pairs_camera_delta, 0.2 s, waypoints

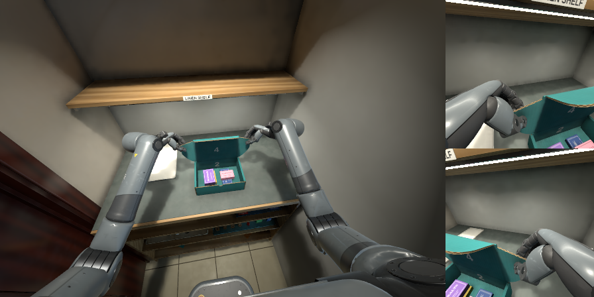R 122 -33 735, -61 63 48, -14 -68 72, 0, tips 17 43 120, 24 57 123, 6 59 123, -14 62 121. L -184 -2 704, 61 50 62, 17 68 -72, 5, tips 17 -38 122, 25 -58 124, 6 -60 124, -14 -62 121. Base. Camera 1524, 0 -71 -70

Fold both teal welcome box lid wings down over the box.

R: position x=+0 y=+0 z=+0 thumb thumb_x=+2 thumb_y=+14 thumb_z=-6 index index_x=-1 index_y=-10 index_z=-4 middle middle_x=+0 middle_y=-5 middle_z=-1 ring ring_x=+0 ring_y=-5 ring_z=+0 | L: position x=+0 y=+0 z=+0 grip=+6 thumb thumb_x=-1 thumb_y=+4 thumb_z=+1 index index_x=+0 index_y=-3 index_z=+1 middle middle_x=+0 middle_y=+0 middle_z=+1 ring ring_x=+0 ring_y=+2 ring_z=+0 | base forward=+0 left=+0 turn_left=+0.0
